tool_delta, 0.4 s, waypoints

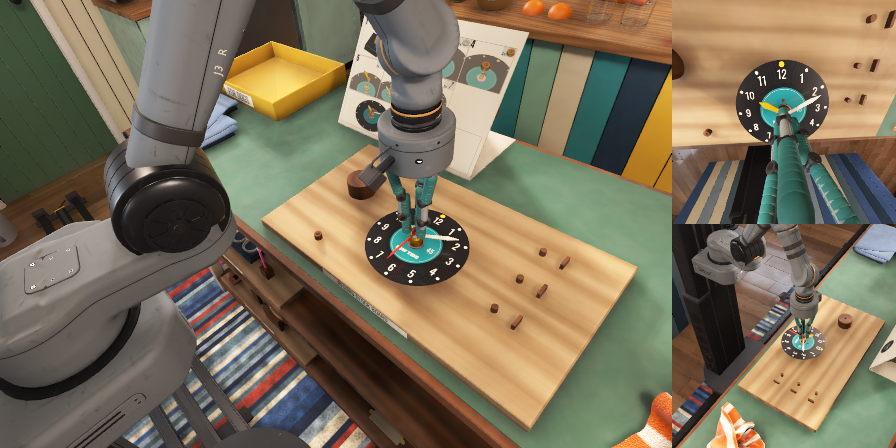R 66 479 460, 0 100 0, 100 0 -7, 13. Base. Camera 1452, -10 70 71, 99 14 0

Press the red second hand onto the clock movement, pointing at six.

R499500499500500500512 B500500500
